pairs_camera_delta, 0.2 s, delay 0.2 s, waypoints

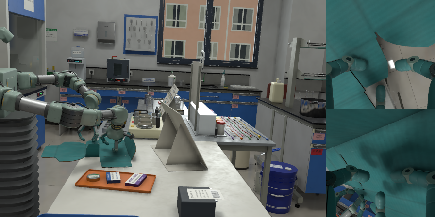R -270 203 1764, -23 74 63, -66 36 -66, 39, tips 0 -28 132, 23 14 133, -25 14 133. L -420 187 1896, -9 100 4, -97 -7 -22, 52, tips 0 34 135, 30 -17 135, -29 -17 134. Base. Camera 1389, 5 -98 -17

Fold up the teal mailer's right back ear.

R: position x=-3 y=+23 z=+4 rotation rx=+2.5 ry=-1.1 rz=+1.5 grip=+20 thumb thumb_x=+0 thumb_y=+0 thumb_z=+0 index index_x=+30 index_y=+8 index_z=+6 middle middle_x=+0 middle_y=+0 middle_z=+0 | L: position x=+2 y=+3 z=-1 rotation rx=-0.4 ry=-0.2 rz=-0.1 grip=+1 thumb thumb_x=+0 thumb_y=+0 thumb_z=+0 index index_x=+0 index_y=+0 index_z=+0 middle middle_x=+0 middle_y=-1 middle_z=+2 | base forward=+0 left=+0 turn_left=+0.0
